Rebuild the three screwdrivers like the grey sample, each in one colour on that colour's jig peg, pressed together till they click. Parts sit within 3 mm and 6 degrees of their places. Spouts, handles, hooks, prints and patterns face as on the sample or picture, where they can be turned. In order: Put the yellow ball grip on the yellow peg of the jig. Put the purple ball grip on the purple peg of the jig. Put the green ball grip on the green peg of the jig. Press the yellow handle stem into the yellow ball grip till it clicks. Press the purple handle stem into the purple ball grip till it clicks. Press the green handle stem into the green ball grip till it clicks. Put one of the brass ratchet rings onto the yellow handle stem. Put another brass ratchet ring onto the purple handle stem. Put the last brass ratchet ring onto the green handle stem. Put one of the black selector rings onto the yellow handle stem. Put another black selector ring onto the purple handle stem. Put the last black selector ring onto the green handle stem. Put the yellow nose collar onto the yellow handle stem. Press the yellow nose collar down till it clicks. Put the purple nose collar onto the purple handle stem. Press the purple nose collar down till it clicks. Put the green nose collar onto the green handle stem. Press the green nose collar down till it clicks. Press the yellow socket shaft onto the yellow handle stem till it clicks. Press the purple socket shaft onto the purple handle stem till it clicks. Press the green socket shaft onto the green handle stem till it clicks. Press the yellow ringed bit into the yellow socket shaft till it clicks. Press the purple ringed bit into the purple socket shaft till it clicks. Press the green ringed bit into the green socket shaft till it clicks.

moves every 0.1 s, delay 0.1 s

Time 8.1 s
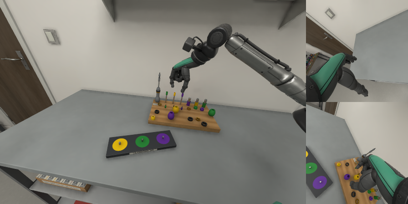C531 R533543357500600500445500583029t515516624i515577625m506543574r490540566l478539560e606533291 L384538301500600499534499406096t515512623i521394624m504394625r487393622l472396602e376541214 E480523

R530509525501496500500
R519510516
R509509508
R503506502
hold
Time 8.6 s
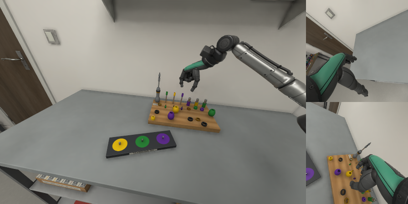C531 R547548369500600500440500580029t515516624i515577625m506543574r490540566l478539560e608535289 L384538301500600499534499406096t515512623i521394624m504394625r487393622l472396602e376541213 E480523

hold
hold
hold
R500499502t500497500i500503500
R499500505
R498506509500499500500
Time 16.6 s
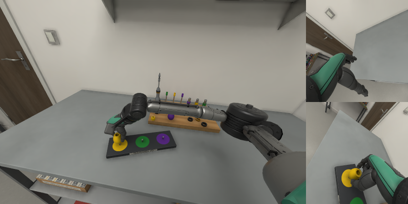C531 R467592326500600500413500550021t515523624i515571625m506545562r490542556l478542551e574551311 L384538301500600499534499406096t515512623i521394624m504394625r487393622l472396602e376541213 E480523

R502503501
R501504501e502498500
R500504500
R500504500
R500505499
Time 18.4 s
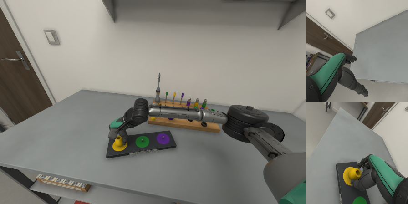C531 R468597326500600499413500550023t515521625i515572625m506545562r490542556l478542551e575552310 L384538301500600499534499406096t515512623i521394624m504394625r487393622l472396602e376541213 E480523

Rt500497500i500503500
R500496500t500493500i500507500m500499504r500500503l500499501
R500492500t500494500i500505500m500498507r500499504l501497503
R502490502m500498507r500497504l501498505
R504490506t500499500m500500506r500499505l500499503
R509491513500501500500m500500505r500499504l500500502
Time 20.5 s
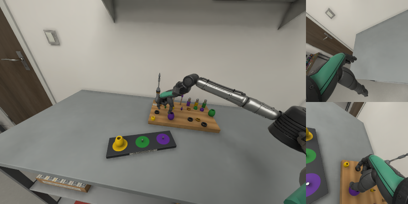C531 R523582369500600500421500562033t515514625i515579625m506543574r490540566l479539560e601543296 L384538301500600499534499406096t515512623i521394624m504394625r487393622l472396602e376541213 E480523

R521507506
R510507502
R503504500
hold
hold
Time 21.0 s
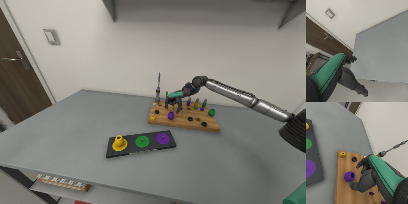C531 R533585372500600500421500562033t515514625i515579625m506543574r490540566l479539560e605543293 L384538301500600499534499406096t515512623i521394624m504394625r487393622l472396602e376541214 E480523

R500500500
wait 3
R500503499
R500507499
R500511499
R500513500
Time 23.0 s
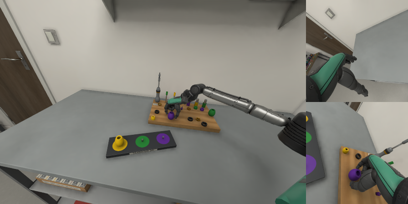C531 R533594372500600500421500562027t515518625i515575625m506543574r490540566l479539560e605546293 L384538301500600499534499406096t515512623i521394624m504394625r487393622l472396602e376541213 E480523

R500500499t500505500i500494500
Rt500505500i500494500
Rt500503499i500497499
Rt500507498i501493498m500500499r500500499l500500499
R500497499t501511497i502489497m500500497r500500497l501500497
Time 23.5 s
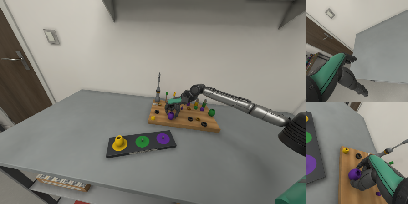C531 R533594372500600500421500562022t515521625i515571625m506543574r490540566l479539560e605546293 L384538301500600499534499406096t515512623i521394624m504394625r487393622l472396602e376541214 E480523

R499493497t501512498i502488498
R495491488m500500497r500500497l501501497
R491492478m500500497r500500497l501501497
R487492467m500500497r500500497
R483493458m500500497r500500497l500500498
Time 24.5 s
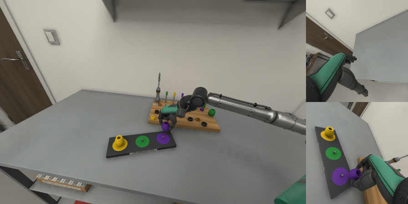C531 R521589341500600500422500562020t515521624i515570626m507543565r490541557l479540552e612543284 L384538301500600499534499406096t515512623i521394624m504394625r487393622l472396602e376541214 E480523

R494505486m500501498r499501499l500501499
hold
R499501498
Rt502512498m500501500r500502499l500501500
hold
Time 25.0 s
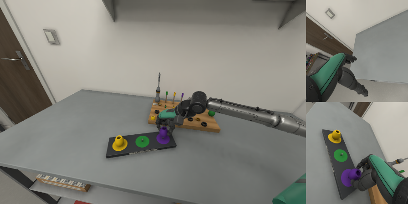C531 R518591336500600500422500562021t515521624i515570626m506545563r490542556l478541551e613543283 L384538301500600499534499406096t515512623i521394624m504394625r487393622l472396602e376541213 E480523

hold
R501500501500501501500
R502502501
R502503500501500501500
R500504500
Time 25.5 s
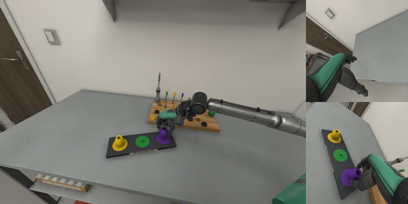C531 R519592336500600500422500563021t516522624i515570626m506545563r490543556l478542551e613543283 L384538301500600499534499406096t515512623i521394624m504394625r487393622l472396602e376541213 E480523

R500505499
R500505499
R500505500
R500505500
R500505500
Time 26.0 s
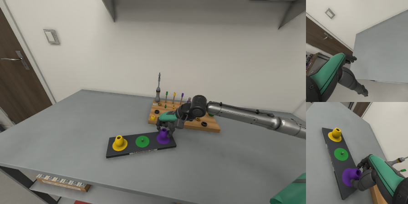C531 R519594336499600501422499562021t516522624i515570626m506545563r490543556l478542551e614543282 L384538301500600499534499406096t515512623i521394624m504394625r487393622l472396602e376541213 E480523

R500505500
R500505500
R500505500
R500504500
hold
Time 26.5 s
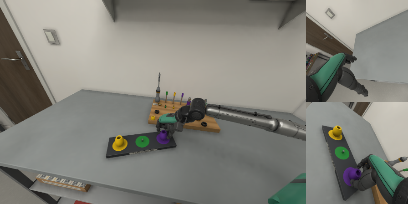C531 R519597336499600501422499562021t516522624i515570626m506545563r490543556l478542551e614544282 L384538301500600499534499406096t515512623i521394624m504394625r487393622l472396602e376541213 E480523

hold
Rt500506499i500494499
Rt500499500i500499500
R500500500i500501500
Rt500499500i500502500
Rt500498500i500502500
Rt500497500i500503500
Rt500493500i500507500m500499504r500498504l501498502
Rt500495500m500499506r500499503l500499503
Rm500500506r500498507l501498505
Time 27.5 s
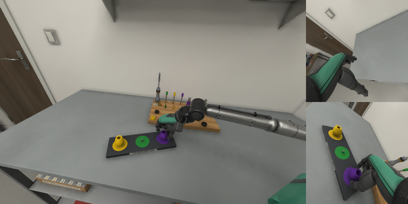C531 R519597336499600501422499562031t516515625i515577626m506544565r490542558l478541552e613544282 L384538301500600499534499406096t515512623i521394624m504394625r487393622l472396602e376541213 E480523

Rm500500506r500499505l500499504
Rm500499505r500500504
Rm500499504r500500502l500500502
R500498500r500500502
R500494499l500500502
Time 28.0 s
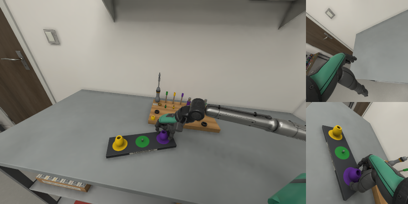C531 R519597336499600501422499562033t515513624i515579626m506543573r490541564l478540557e613544282 L384538301500600499534499406096t515512623i521394624m504394625r487393622l472396602e376541214 E480523

R502491500r500500501
R505490503l501500501
R511491507r500499501
R519493511
R528493516500501500500
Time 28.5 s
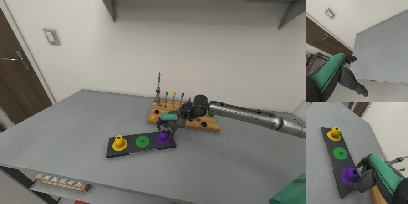C531 R521593337499600501422499562033t515513624i515579626m506543574r490540566l479540559e614543281 L384538301500600499534499406096t515512623i521394624m504394625r487393622l472396602e376541214 E480523

R536493521
R542493524500501500500
R545494526500502499500
R547494527500502499500
R547494527500502500500
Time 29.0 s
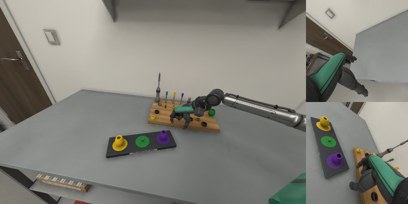C531 R543589350500600501423499564033t515513624i515579626m506543574r490540566l479540559e619539273 L384537301500600499534499406096t515512623i521394624m504394625r487393622l472396602e376541214 E480523

R547494527500502500500
R547494527
R547494527500502499500
R547495526
R547495527500502499500
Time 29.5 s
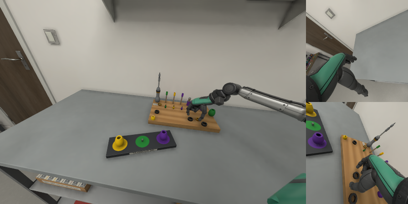C531 R568586364500600500426500567033t515513624i515580626m506543574r490540566l479540559e619539273 L384537301500600499534499406096t515512623i521394624m504394625r487393622l472396602e376541214 E480523

R547495527
R546496527500502499500
R545496526e489503519
R542498524e487499520
R536498521501501499500e486499521
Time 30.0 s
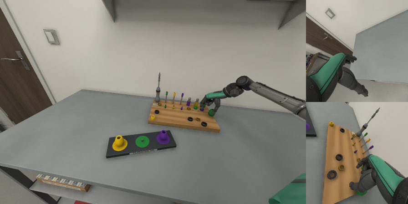C531 R593584378499600500427500568033t515513624i515580626m506543574r490540566l479540559e614541282 L384538301500600499534499406096t515512623i521394624m504394625r487393622l472396602e376541213 E480523

R527500516e487502517
R517503509
R509503504
R504501502
hold
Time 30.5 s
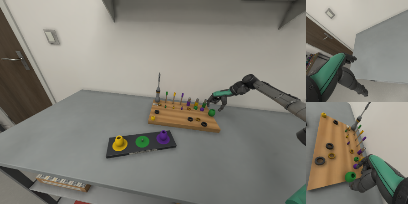C531 R603585384500600500428500569033t515513624i515580626m506543574r490540566l479540559e610541288 L384538301500600499534499406096t515512623i521394624m504394625r487393622l472396602e376541213 E480523

hold
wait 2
R499503500
R499506500
R499510500
R500513500
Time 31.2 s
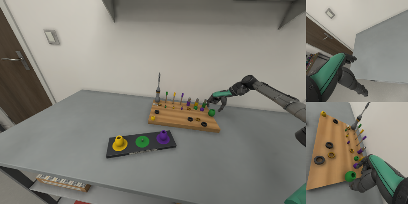C531 R603587384500600500428500569033t515513624i515580626m506543574r490540566l479540559e609542288 L384538301500600499534499406096t515512623i521394624m504394625r487393622l472396602e376541214 E480523

R500514499
R500513499
R500510499
R500506500
hold
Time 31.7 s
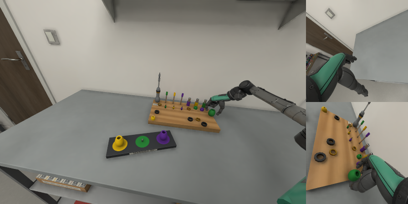C531 R603593384500600500428500569033t515513624i515580626m506543574r490540566l479540559e610543288 L384538301500600499534499406096t515512623i521394624m504394625r487393622l472396602e376541213 E480523

R500501500
hold
hold
R501500500t500503500i500497500
Rt500505500i500495500
Ri500495500
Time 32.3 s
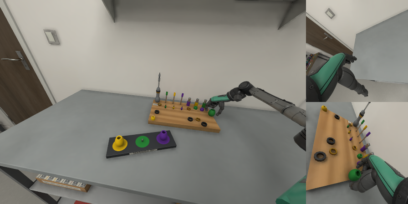C531 R603594384500600500428500569031t516515624i515578626m506543574r490540566l479540559e609544288 L384538301500600499534499406096t515512623i521394624m504394625r487393622l472396602e376541213 E480523

Rt499504500i500494500
Rt499504500i500494500
Rt500504500i500494500
Rt500504500
Rt500504499i500495499
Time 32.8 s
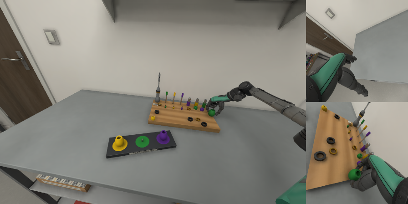C531 R603594384500600500428500569023t515519625i515571626m507543574r490540566l479540559e609544288 L384538301500600499534499406096t515512623i521394624m504394625r487393622l472396602e376541213 E480523

R499496499t501508499i501491498m500500498r500501498l500500498
R497492498t501512498i502487497m500500497r500500497
R489489494m500500497r500500497l500500497
R478488489t501513497i502487497m500500497r500500497
R466488483i501487497m500500497r500500497l501501498
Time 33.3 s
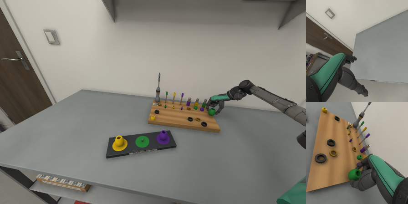C531 R601592383500600500428500569021t515520625i516569626m507543571r490540564l479540557e611543286 L384538301500600499534499406096t515512623i521394624m504394625r487393622l472396602e376541213 E480523

R458489479m500500497r500500497l501501498
R453490476500500501500
R450492475m500500497r500500497l500500498
R449493475
R448493475m500500497r500501497l500500498
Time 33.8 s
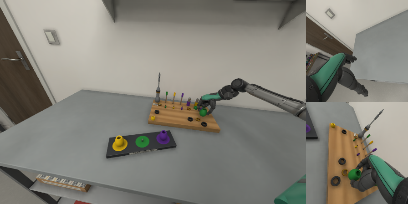C531 R579586372501600501428500569021t515521624i515569626m507544567r490540560l479541554e617540276 L384538301500600499534499406096t515512623i521394624m504394625r487393622l472396602e376541214 E480523

R448494475
R449495474499501501500
R449495475t500512498m500501498r499501499l500501499
R449496475
R448497475
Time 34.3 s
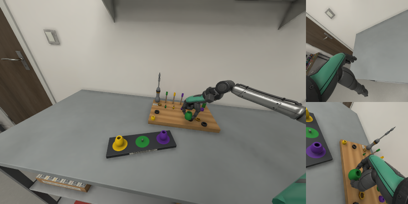C531 R552584359500600500429500570021t515521624i515569626m507544564r490541557l479541552e618539275 L384538301500600499534499406096t515512623i521394624m504394625r487393622l472396602e376541214 E480523

R449497474m500501500r500502499
R449498474e488502519
R449499475
R448499475
R449502474
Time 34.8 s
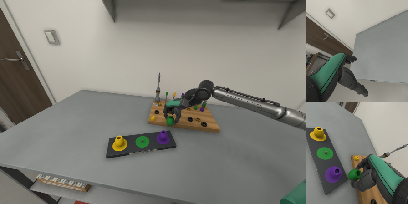C531 R521583345500600500429500570022t515520624i515569626m507545563r490543556l478542551e610542287 L384538301500600499534499406096t515512623i521394624m504394625r487393622l472396602e376541214 E480523

R449504475
R451507476
R458511479e472507524
R468514483
R481514490
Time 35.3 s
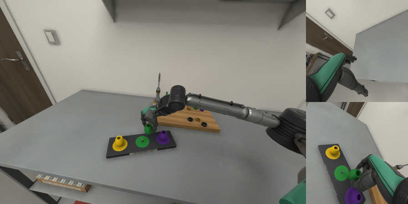C531 R497587333500600500429500570022t515520624i515569626m507545563r490543556l478542551e597546300 L384538301500600499534499406096t515512623i521394624m504394625r487393622l472396602e376541213 E480523

R492512495
hold
R500502500
hold
hold
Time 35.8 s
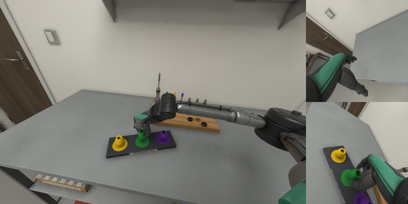C531 R493591331500600500429500570022t515520624i515569626m507545563r490543556l478542551e595548301 L384538301500600499534499406096t515512623i521394624m504394625r487393622l472396602e376541213 E480523

hold
R501500500
R501501501
R501503502
R501505501
R500506500
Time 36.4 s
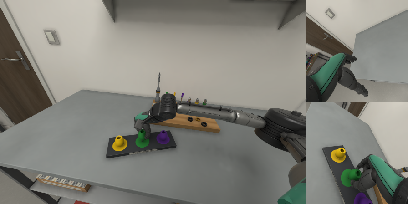C531 R493592331500600500429500570022t515520624i515569626m507545563r490543556l478542551e595548301 L384538301500600499534499406096t515512623i521394624m504394625r487393622l472396602e376541213 E480523

R500506500
R500505500
R500505500
R500505500
R500506500
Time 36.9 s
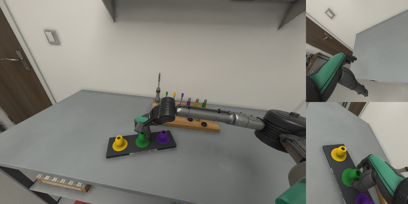C531 R493595331500600500429500570022t515520624i515569626m507545563r490543556l478542551e595549300 L384538301500600499534499406096t515512623i521394624m504394625r487393622l472396602e376541213 E480523

R500506500
R500505500
R500504500
hold
hold
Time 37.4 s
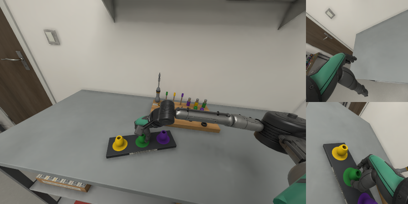C531 R493597331500600500429500570022t515520624i515569626m507545563r490543556l478542551e595550300 L384538301500600499534499406096t515512623i521394624m504394625r487393622l472396602e376541214 E480523

hold
R501501500t500506499i501494499
R501500500t500501500i500501500
Rt500499500
R500500500t500498500i500501500
Rt500498500i500502500
R500499500t500497500i500503500
R500496500t500495500i500508500m500499504r500498504l500499501
R501491501t500497500i500506500m500498507r500499504l501498505
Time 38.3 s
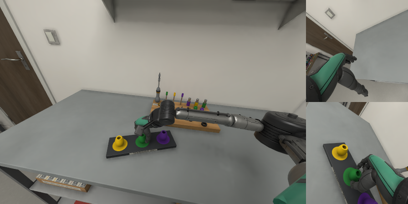C531 R493597331500600500429500570028t515516624i515573626m507545563r490543556l478542551e595550300 L384538301500600499534499406096t515512623i521394624m504394625r487393622l472396602e376541213 E480523

R504484503500501500500t501500500m500498507r500498507l500499504
R508479507500503500500t500501500m500500506l500499503
R518479515500505500500t500501500m500500504r500500503l500500502
R528482524500506500500m500500503r500500502
R536485531500507500500r500500502l500500502
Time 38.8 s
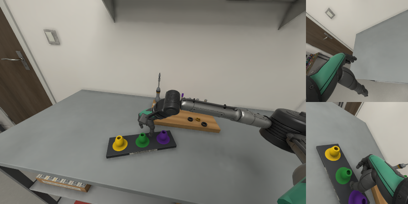C531 R499588336500600500433500574031t515515624i515578626m507543573r490541563l478540556e597547299 L384538301500600499534499406096t515512623i521394624m504394625r487393622l472396602e376541214 E480523

R539488533500509500500e519489485
R541491535500510500500r500500502l500500502
R541492535500511500500
R540494535500512500500l501500501
R540495534500512500500
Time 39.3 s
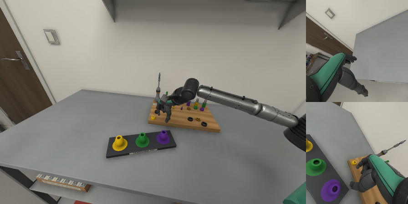C531 R520583354499600500447500585031t515515624i515578626m507543574r490541566l478540559e606543292 L384538301500600499534499406096t515512623i521394624m504394625r487393622l472396602e376541214 E480523

R541495535500513499500l501499501
R541496535501513499500
R541497535501513500500
R541496535500513500500
R541496535500513500500
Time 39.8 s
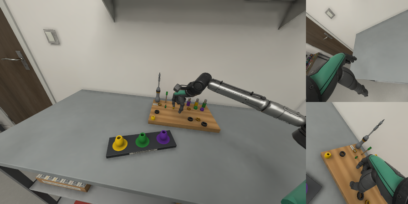C531 R542581372499600500468500595031t515515624i515578626m507543574r490541566l479539560e609542289 L384538301500600499534499406096t515512623i521394624m504394625r487393622l472396602e376541213 E480523

R541497535500513500500e497497503
R541498535501512499500
R540498535501512499500
R540499534500511499500
R540499535501510500500
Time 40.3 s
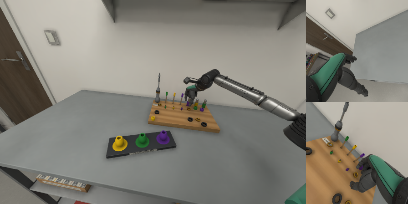C531 R566580393500600499492501600031t515515624i515578626m507543574r490541566l479539560e605542293 L384538301500600499534499406096t515512623i521394624m504394625r487393622l472396602e376541213 E480523

R540499535501509500500
R539500533501508499500
R534501529501506499500
R527502524501504499500
R518502517
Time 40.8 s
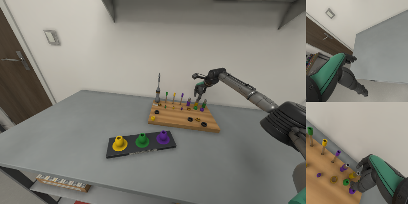C531 R585580409499600500505500600031t515515624i515578626m507543574r490541566l479539560e594542302 L384538301500600499534499406096t515512623i521394624m504394625r487393622l472396602e376541213 E480523

R510502509
R504501504
hold
hold
hold
R500500500
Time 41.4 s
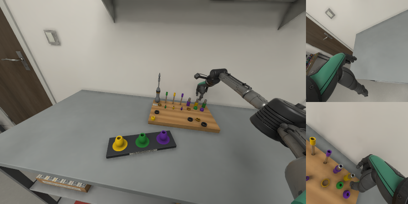C531 R588581412500600500505500600031t515515624i515578626m507543574r490541566l479539560e592542304 L384538301500600499534499406096t515512623i521394624m504394625r487393622l472396602e376541213 E480523

hold
R500500500
hold
R500500500t500503500i500496500
R500504500t500505500i500494500
R501509499t500505500i500494500
R501514499t500504500i500493500
R501515500t500504500e502502498
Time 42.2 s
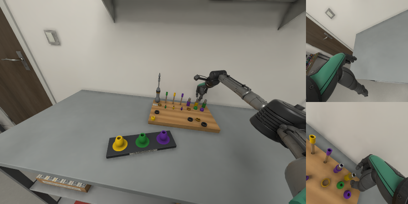C531 R588584412500600500505500600023t515520624i515572626m507543574r490541566l479539560e592543303 L384538301500600499534499406096t515512623i521394624m504394625r487393622l472396602e376541213 E480523

R500513500t500504500
R500509500t500501500
Rt500504499i501495498r500500499l500500499
Rt500502500i500500499
R500500499i500501500
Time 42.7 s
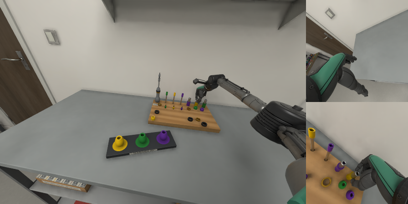C531 R588589412500600500505500600015t515525624i516566625m507543574r490541566l479539559e592544303 L384538301500600499534499406096t515512623i521394624m504394625r487393622l472396602e376541213 E480523

hold
Rl500500501
Rt500503500i500498500
R500500500t500505500i500496500
Rt500505500i500496500
R500500500t500505500i500496500r500500501
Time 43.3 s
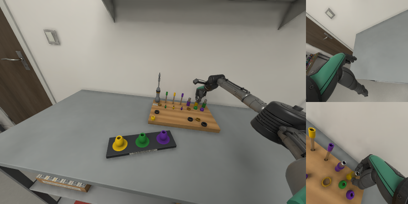C531 R588589412500600500505500600010t515529624i515565625m507543574r490541566l479539560e592544303 L384538301500600499534499406096t515512623i521394624m504394625r487393622l472396602e376541213 E480523

Rt500504500i500495500
Rt499504500i500495500
Rt499500500i500497500
Rt500504499i500496499r500500499l500500499
Rt501509497i501492497m500500498r500500497l500500498
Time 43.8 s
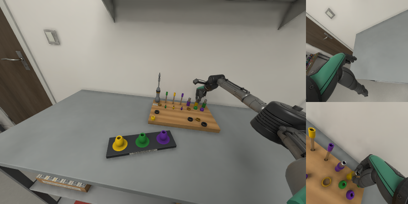C531 R588589412500600500505500600006t515531625i515562626m507543574r490540566l479539560e592544303 L384538301500600499534499406096t515512623i521394624m504394625r487393622l472396602e376541213 E480523

R500496500t502512496i502490496m500500497l501500497
R500491500m500500497r500500497
R499481499t502512497i502489497m500500497r500500497l501501497
R495473496500498500500m500500497r500500497
R485470489500496500500t501511497m500500497r500500497l500500498
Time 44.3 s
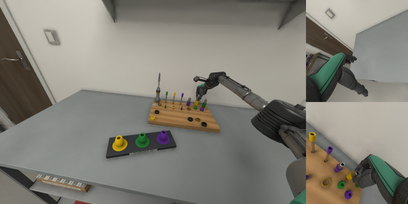C531 R587582411500600500504500600004t515533624i516561625m507543569r490540561l479540556e593542303 L384538301500600499534499406096t515512623i521394624m504394625r487393622l472396602e376541213 E480523

R475471481500494500500m500500497r500500497l500500498
R466476474500492500500
R459482470500491500500m500500497r500501497l500501498
R456488468500490501500
R455491468499489501500e512497489
